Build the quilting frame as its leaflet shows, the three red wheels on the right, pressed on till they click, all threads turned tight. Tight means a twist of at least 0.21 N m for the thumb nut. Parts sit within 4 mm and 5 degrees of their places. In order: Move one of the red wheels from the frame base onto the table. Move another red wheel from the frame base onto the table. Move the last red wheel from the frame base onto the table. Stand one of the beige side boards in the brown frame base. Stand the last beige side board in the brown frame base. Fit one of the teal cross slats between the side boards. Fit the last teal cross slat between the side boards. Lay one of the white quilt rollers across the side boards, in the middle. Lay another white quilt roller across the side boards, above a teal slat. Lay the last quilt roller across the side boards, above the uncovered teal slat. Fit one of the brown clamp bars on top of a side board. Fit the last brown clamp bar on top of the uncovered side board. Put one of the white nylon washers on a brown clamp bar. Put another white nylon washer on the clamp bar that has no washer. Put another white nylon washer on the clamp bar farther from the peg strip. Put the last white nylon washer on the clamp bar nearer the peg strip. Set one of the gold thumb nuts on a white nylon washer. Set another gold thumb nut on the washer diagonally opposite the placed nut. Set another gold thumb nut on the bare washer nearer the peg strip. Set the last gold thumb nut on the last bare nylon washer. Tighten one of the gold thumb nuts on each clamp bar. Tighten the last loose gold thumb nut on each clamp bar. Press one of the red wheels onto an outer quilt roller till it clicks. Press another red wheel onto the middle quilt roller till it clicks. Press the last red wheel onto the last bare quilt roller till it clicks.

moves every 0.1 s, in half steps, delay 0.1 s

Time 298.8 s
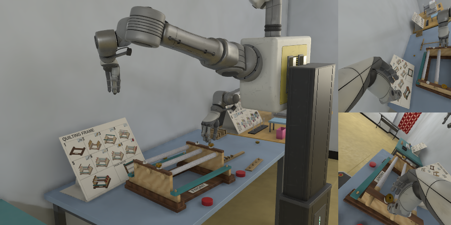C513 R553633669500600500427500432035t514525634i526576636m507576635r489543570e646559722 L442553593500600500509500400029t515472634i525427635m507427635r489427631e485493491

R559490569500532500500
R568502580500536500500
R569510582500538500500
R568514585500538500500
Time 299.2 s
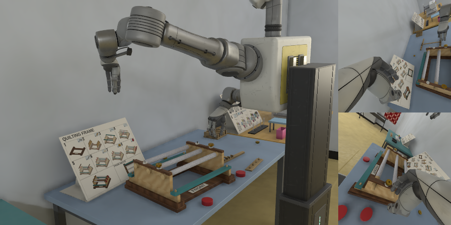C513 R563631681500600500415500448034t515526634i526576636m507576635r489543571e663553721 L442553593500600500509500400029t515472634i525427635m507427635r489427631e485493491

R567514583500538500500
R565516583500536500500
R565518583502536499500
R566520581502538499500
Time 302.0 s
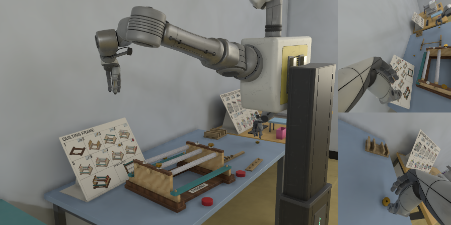C513 R649671798499600499473501596034t515526634i526576636m507576635r489543571e681574704 L442553593500600500509500400029t515472634i525427635m507427635r489427631e485493491

hold
R499500498
hold
hold
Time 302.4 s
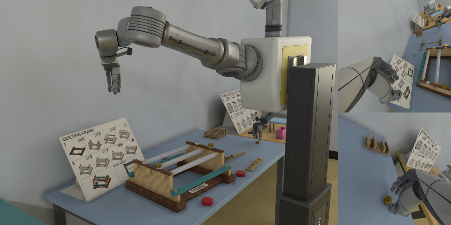C513 R649674799500600499474501597034t515526634i526576636m507576635r489543571e678576704 L442553593500600500509500400029t515472634i525427635m507427635r489427631e485493491

hold
R498498496
R496498495
hold
hold
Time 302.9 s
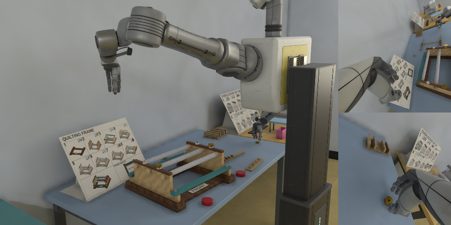C513 R648674799500600499474501597034t515526634i526576636m507576635r489543571e678577703 L442553593500600500509500400029t515472634i525427635m507427635r489427631e485493491

hold
R501510497
R503524497
R501530497
R502526499502500499500
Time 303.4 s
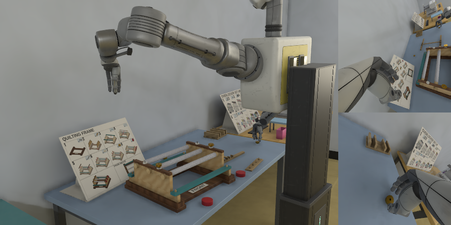C513 R648677798500600499474501597034t515526634i526576636m507576635r489543571e675578703 L443553593500600500509500400029t515472634i525427635m507427635r489427631e485493491

R501516497
R501504497
hold
hold
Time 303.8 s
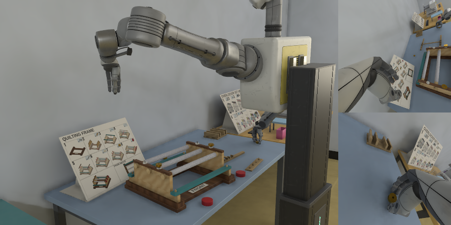C513 R648681798500600500474500597034t515526634i526576636m507576635r489543571e671581703 L442553593500600500509500400029t515472634i525427635m507427635r489427631e485493491

Rt500502500i499496500m500498500
Rt501505500i499493500m500495500
Rt501505500i500493500m500495500
Rt501505500i500493500m500495500
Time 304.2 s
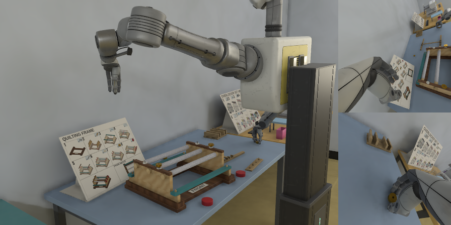C513 R648681798500600500474500597029t515528634i525572636m507574635r489543571e671581703 L442553593500600500509500400029t515472634i525427635m507427635r489427631e485493491

Rt501504500i500493500m500495500
Rt500499500i500498499m500495500
Rm500495500
Rm500494500
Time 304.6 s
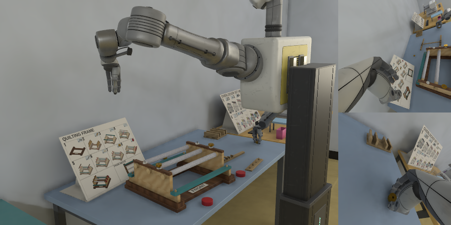C513 R648681798500600500474500597022t515530635i526568637m507567636r489543571e671581703 L442553593500600500509500400029t515472634i525427635m507427635r489427631e485493491

Rt501505499i499497499m500499499
Rt501510498i499495499m500499498r500500499
Rt501512497i499495499m500498498r500500497
Rt501511498
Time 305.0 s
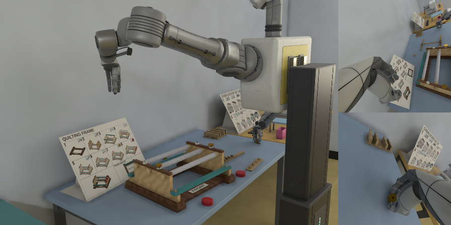C513 R648681798500600500474500597021t515530634i526567635m507566635r489543571e671581703 L442553593500600500509500400029t515472634i525427635m507427635r489427631e485493491

R501496497t501510498i499494499m500496499r500500497
R501480497t501509498r500500497
R498462494t501509498i499493498r500500497
R487446484500498500500t501510498r500501497
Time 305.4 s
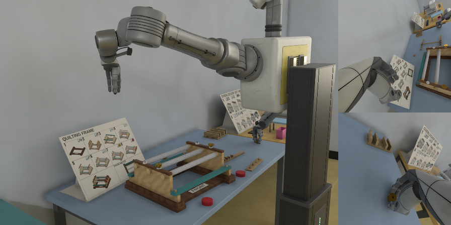C513 R648680798500600500474500597020t515531634i526567636m507566635r489543567e673580703 L442553593500600500509500400029t515472634i525427635m507427635r489427631e485493491

R471440467501494502500t501511497i499492498m499495498r500501497
R454440446501492502500t501513497r500501497
R439444432498490501500t501513497r500501497
R430450425498490501500t501512497i499492497e545480483
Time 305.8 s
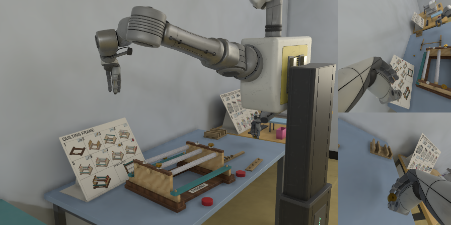C513 R644670794500600501472500596019t515531634i526567636m507565635r489544563e686576699 L443553593500600500509500400029t515472634i525427635m507427635r489427631e485493491

R425454423499490503500t501512497r500501499e533484486
R427460422498488501500t501512497r500502499
R427462422498488501500t501512497
R426466420498490501500t501512497
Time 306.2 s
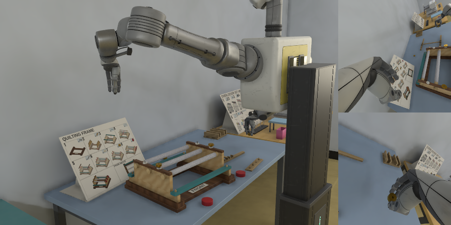C513 R628659777500600501464499593019t515531634i526567636m506565635r489546561e694573695 L442553593500600500509500400029t515472634i525427635m507427635r489427631e485493491

R424466421498490501500t501512497
R424466421498488501500t501512497
R424466421498488501500t500512497e491506504
R425468423498490501500t500512497e485508506
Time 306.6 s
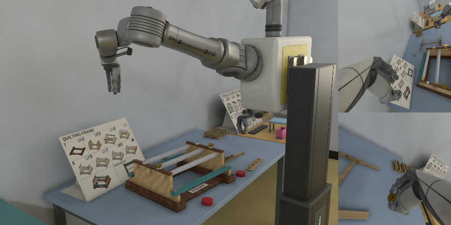C513 R612651761500600501457499590019t515531634i527567636m506565635r489547560e696574693 L442553593500600500509500400029t515472634i525427635m507427635r489427631e485493491

R425468423498490501500t500512497e479514507
R424468421498490501500t500512497e473520507
R424468421498488501500t500512497
R425470423498488501500t500512497
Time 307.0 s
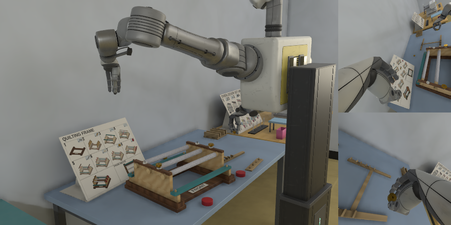C513 R596645745500600501451499587019t515531634i527567636m506565635r489547560e692577694 L442553593500600500509500400029t515472634i525427635m507427635r489427631e485493491

R423470424498490501500t500512497
R425470423499490498500t500512497
R425470423499490498500t500512497e439530510
R423472424500490500500t500512497e435530510
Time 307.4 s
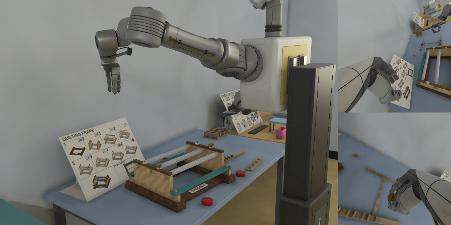C513 R581639729500600501445500583019t515531634i527567636m506565635r489547560e683584694 L442553593500600500509500400029t515472634i525427635m507427635r489427631e485493491

R423474424498490501500t500512497e430532508
R423474424498490501500t500512497e424534504
R423474424498490501500t500512497e418532501
R425476423500488500500t500512497
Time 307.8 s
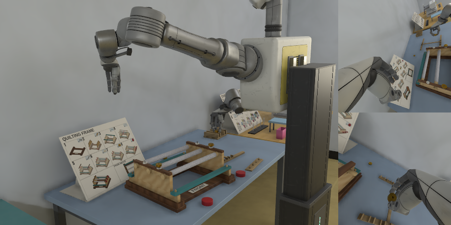C513 R564633713500600501439499579019t515531634i527567636m506565635r489547560e669591696 L442553593500600500509500400029t515472634i525427635m507427635r489427631e485493491

R423478424500488500500t500512497
R422482422498490501500t500512497i498491497m501496498
R425490425498490501500t500512497e408524486
R436502435498490501500t500512497e423518487
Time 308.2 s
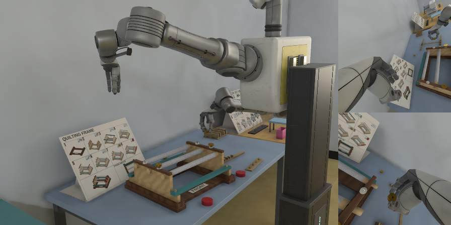C513 R548629697500600500433500574019t515531634i526566636m506565635r489547560e651597694 L442553593500600500509500400029t515472634i525427635m507427635r489427631e485493491

R451514451t500512497m500497499e442514485
R472526470498496501500t500512497
R491532489t500512497
R502522499t500512497
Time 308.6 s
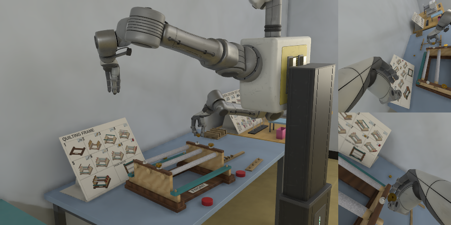C513 R537631686500600500430500571019t515531634i526566636m507565635r489547560e639601690 L442553592500600500509500400029t515472634i525427635m507427635r489427631e485493491

R504508500501500502500t500512497
R504500500t500512497
Rt500512497
Rt500512497
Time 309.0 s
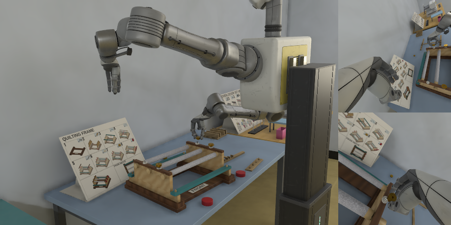C513 R536635686500600500429500571019t515531634i526566636m507565635r489547560e639602689 L442553593500600500509500400029t515472634i525427635m507427635r489427631e485493491

Rt500512497
R505498502t500512497
R507498501t500512497
Rt500512497
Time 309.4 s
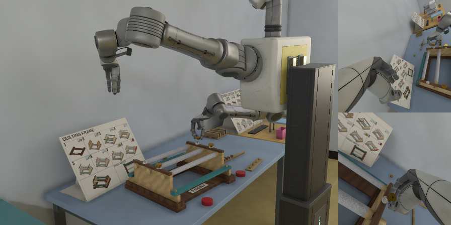C513 R536635686500600500429500571019t515531634i526566636m507565635r489547560e640601690 L442553592500600500509500400029t515472634i525427635m507427635r489427631e485493491

Rt500512497
Rt500512497
Rt500512497
R498500496t500512497
R492504490t500512497
R491508489t500512497
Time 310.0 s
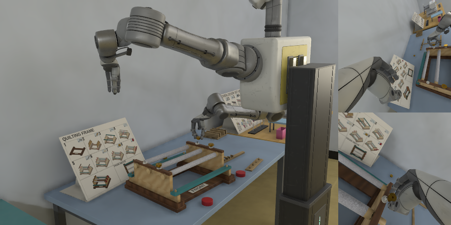C513 R536635686500600500429500571019t515531634i526566636m507565635r489547560e640602689 L442553593500600500509500400029t515472634i525427635m507427635r489427631e485493491

R495506493t500512497
R502508499t500512497
R503514501t501512497
R504514500t501512497
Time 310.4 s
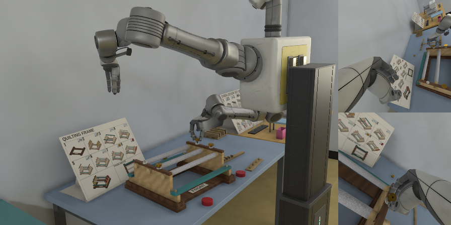C513 R535636684500600500429500571019t515531634i526566636m507565635r489547560e638603688 L442553592500600500509500400029t515472634i525427635m507427635r489427631e485493491

Rt501512497
Rt501512497
Rt501512497
Rt501512497
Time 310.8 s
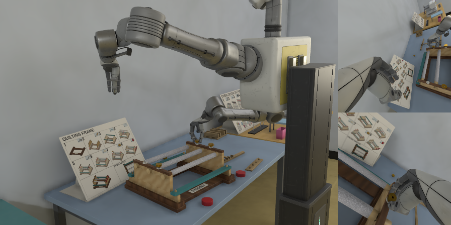C513 R535639684500600500429500571019t515531634i526567636m507566635r489547560e639603687 L442553593500600500509500400029t515472634i525427635m507427635r489427631e485493491

Rt500506499i499495499m500498500
Rt500499500i500499500m500499500
Ri500501500m500501500
hold
R502500499t500499500i500501500m500501500
Ri500501500m500501500
Rt499496500i500505500m500506500
Rt499495499i499507499m500509499r500498505
Rt499497500
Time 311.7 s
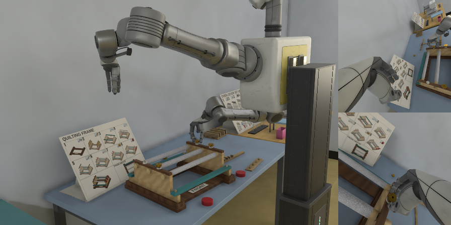C513 R535639684500600500429500571026t515528635i527570636m507569636r489547560e639603687 L442553593500600500509500400029t515472634i525427635m507427635r489427631e485493491

R504496500r500499506
R504480500t500501500m499501500r500499506
R503464503r500499505
R502458516r500499504
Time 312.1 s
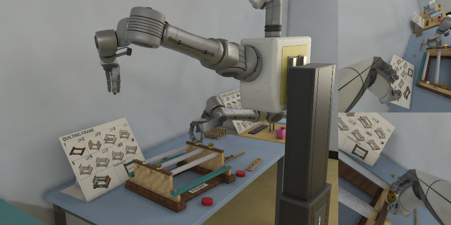C513 R535638684500600500429500571035t514525635i526576635m507576635r489545566e639603688 L442553593500600500509500400029t515472634i525427635m507427635r489427631e485493491

R506462534500498500500e498476531
R509484563e514468540
R511504589500496500500
R514522602500496500500
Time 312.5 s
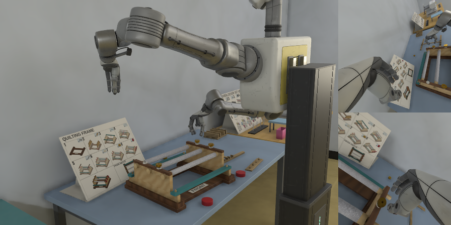C513 R535631691500600500429500570034t514526634i526576635m506576635r489544571e639599693 L442553592500600500509500400029t515472634i525427635m507427635r489427631e485493491

R513526605500496500500
R513528605
R514528607501498502500
R514528607501496502500
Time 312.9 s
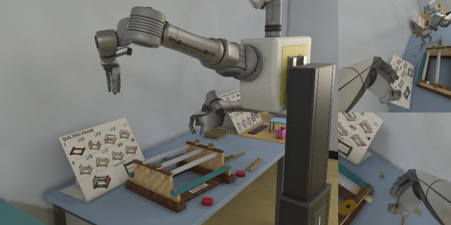C513 R537635710501600500427501568034t514526634i526576635m506576635r489544571e645592700 L442553593500600500509500400029t515472634i525427635m507427635r489427631e485493491

R511528606501496502500e505470528
R513526603501496502500
R512524597
R511516578
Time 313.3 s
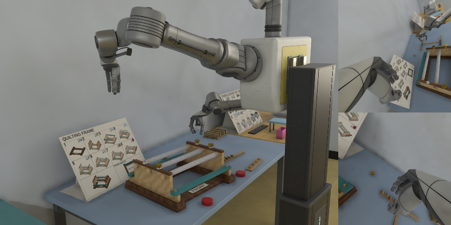C513 R539642734501600499425501566034t514526634i526576635m506576635r489544571e646586705 L442553593500600500509500400029t515472634i525427635m507427635r489427631e485493491

R506510552
R504504526503498501500
hold
hold
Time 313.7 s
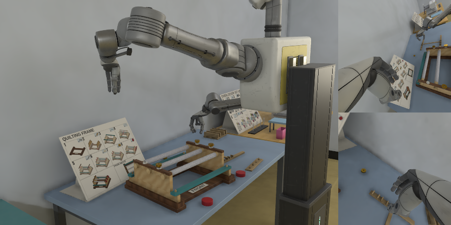C513 R540645747500600500424500565034t514526634i526576635m506576635r489544571e645584707 L442553593500600500509500400029t515472634i525427635m507427635r489427631e485493491

hold
hold
hold
R501500497
hold
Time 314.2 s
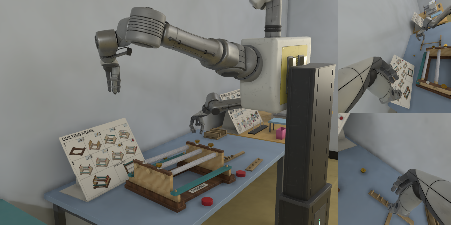C513 R540645747500600500424500565034t514526634i526576635m506576635r489544571e645584707 L442553593500600500509500400029t515472634i525427635m507427635r489427631e485493491

hold
hold
B500500505
B501502518
R502498499 B503503535
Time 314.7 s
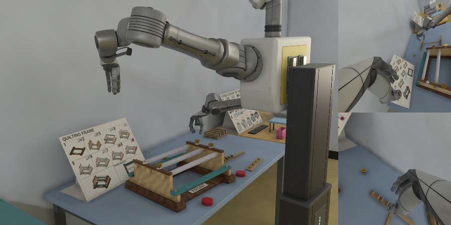C513 R538645746500600500423500564034t514526634i526576635m506576635r489544571e644584707 L442553591500600500510500401029t515472634i525427635m507427635r489427631e485493490

L500500496500500500500 B504504551
B505505561
B505506564
B505506559
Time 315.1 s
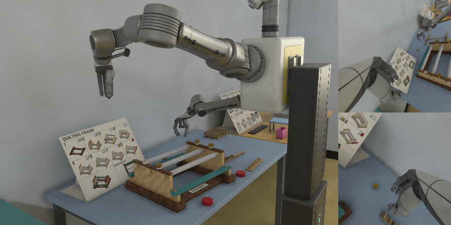C513 R515645735500600500416500554034t514526634i526576635m506576635r489544571e624584710 L439553569500600499523500403029t515472634i525427635m507427635r489427631e495493474

L504496500 B504504549
B503503533
B501501515
hold
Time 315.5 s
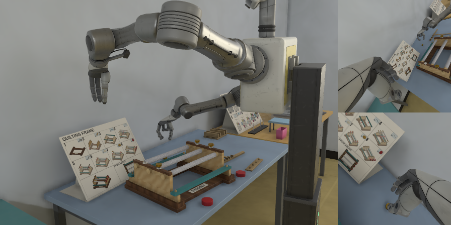C513 R490645718500600501409500541034t514526634i526576635m506576635r489544571e603584710 L439553543500600500537500407029t515472634i525427635m507427635r489427631e508493458

hold
hold
hold
R502500499
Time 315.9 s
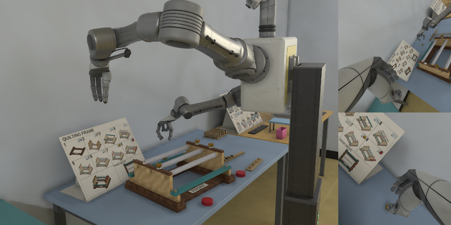C513 R490645719500600500409500541034t514526634i526576635m506576635r489544571e602584710 L440553544500600500537500407029t515472634i525427635m507427635r489427631e509493458

R504508509500498500500
R505520522500496500500
R503536538500492500500
R498550548500488500500
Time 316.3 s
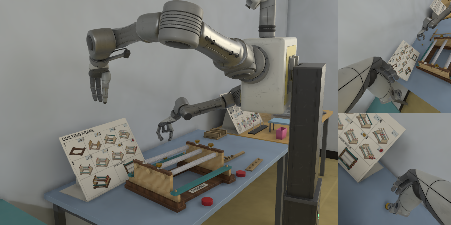C513 R490648721500600500408500539034t514526634i526576635m506576635r489544571e602584710 L439553543500600500537500407029t515472634i525427635m507427635r489427631e509493458

R494564554499486503500
R494570552499486503500 L503498501
R497574540501488502500
R497570525501490502500
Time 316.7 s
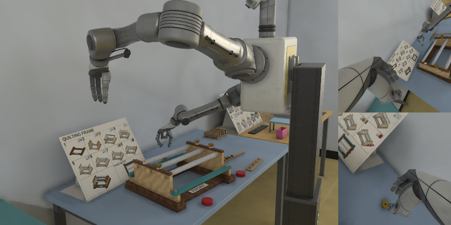C513 R489663732500600500404501530034t514526634i526576635m506576635r489544571e596583709 L439553543500600500537500407029t515472634i525427635m507427635r489427631e509493458

R500558511501494502500
R502538504
R504518500
R504506498502500499500
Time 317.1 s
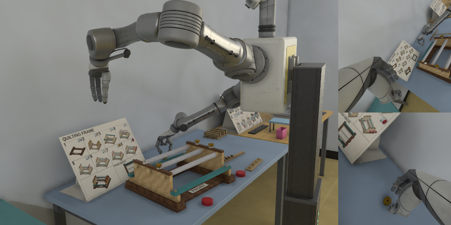C513 R488674734500600499403500526034t514526634i526576635m506576635r489544571e589585705 L439553543500600500537500407029t515472634i525427635m507427635r489427631e509493458

hold
hold
R502512499
R502526499
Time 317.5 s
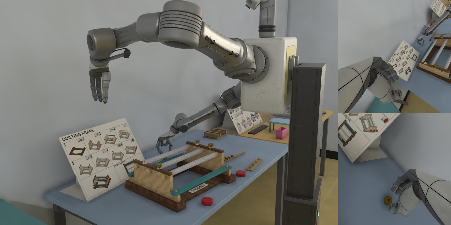C513 R488674734500600500403500526034t514526634i526576635m506576635r489544571e589586705 L439553543500600500537500407029t515472634i525427635m507427635r489427631e509493458

R503532497
R504528498
R504516498
R502504499
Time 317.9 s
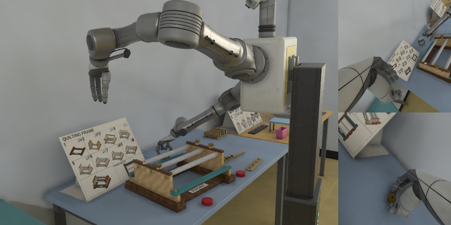C513 R488681734500600500403500526034t514526634i526576635m506576635r489544571e585588701 L439553543500600500537500407029t515472634i525427635m507427635r489427631e509493458

hold
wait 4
R501496497
hold
hold
